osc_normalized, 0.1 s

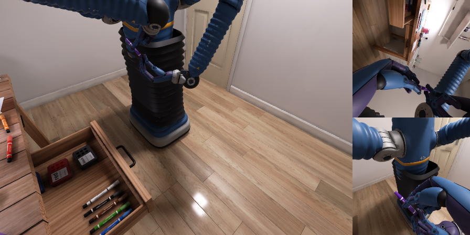R 331 -300 315, -56 -38 -74, -52 85 -4, 0, tips 16 36 144, 15 55 142, 6 37 67, -9 36 57. L 364 -279 264, -66 -30 68, 27 76 59, 5, tips 15 -30 144, 24 -51 143, 6 -50 143, -10 -45 138. Camera 1013 -649 583, -55 48 -68, 66 76 0

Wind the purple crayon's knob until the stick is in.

[0.000, 0.002, 0.000, 0.000, 0.000, 0.000, 1.00, 0.000, 0.000, 0.000, 0.000, 0.000, 0.000, 0.000, 0.000, 0.000, 0.000, 0.000, 0.000, 0.003, 0.000, 0.003, 0.008, 0.002, -0.002, 1.00, 0.000, 0.000, 0.000, 0.000, 0.000, 0.000, 0.000, 0.000, 0.000, 0.000, 0.000, 0.000]
